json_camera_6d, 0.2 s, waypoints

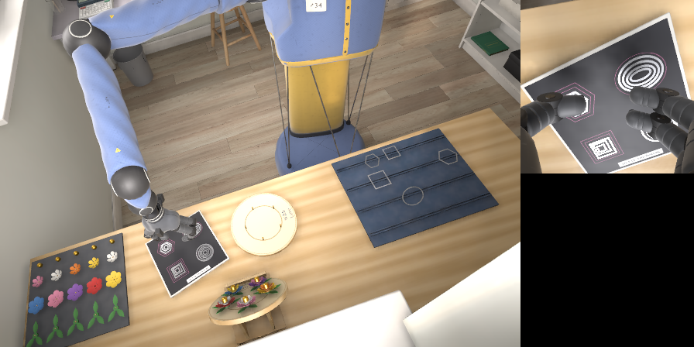R -282 211 1128, 14 52 84, 99 -14 -8, 46, tips 0 -35 159, 15 34 160, -15 33 160. Base. Camera 1848, -13 -52 -84
{"arm": {"position": [-0.282, 0.211, 1.128], "rotation": [-0.081, -0.844, 0.531, 0.987, -0.142, -0.075], "gripper": 0.046, "thumb": [0.000, -0.035, 0.159], "index": [0.015, 0.034, 0.160], "middle": [-0.015, 0.033, 0.160]}, "base": [0.000, 0.000, 0.000]}

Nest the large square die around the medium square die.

{"arm": {"position": [-0.234, 0.186, 1.125], "rotation": [-0.075, -0.847, 0.526, 0.987, -0.138, -0.082], "gripper": 0.046, "thumb": [0.000, -0.035, 0.159], "index": [0.015, 0.033, 0.160], "middle": [-0.015, 0.033, 0.160]}, "base": [0.000, 0.000, 0.000]}
